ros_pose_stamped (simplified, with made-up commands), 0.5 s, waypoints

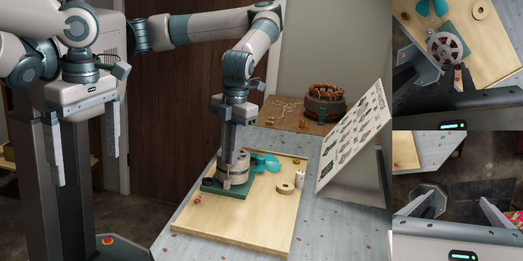R 457 -376 263, 0 0 -100, 0 -100 0, 128. L 543 54 127, -1 0 -100, 97 -26 -1, 17. Base. Camera 994 -867 635, -48 79 -39, 84 53 4
right_pose: {position: {x: 0.4569, y: -0.3764, z: 0.2629}, orientation: {x: -1.000, y: 0.001, z: 0.001, w: 0.001}}
right_gripper: {position: 0.1280}
left_pose: {position: {x: 0.5427, y: 0.0542, z: 0.1270}, orientation: {x: -0.793, y: -0.610, z: 0.003, w: 0.001}}
left_gripper: {position: 0.0175}
base: {forward: 0.0000, left: 0.0000, turn_left: 0.000}

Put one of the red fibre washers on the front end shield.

right_pose: {position: {x: 0.4570, y: -0.3762, z: 0.2629}, orientation: {x: -1.000, y: 0.001, z: 0.001, w: 0.001}}
left_pose: {position: {x: 0.5434, y: 0.0543, z: 0.1258}, orientation: {x: -0.792, y: -0.610, z: 0.003, w: 0.001}}
left_gripper: {position: 0.0325}
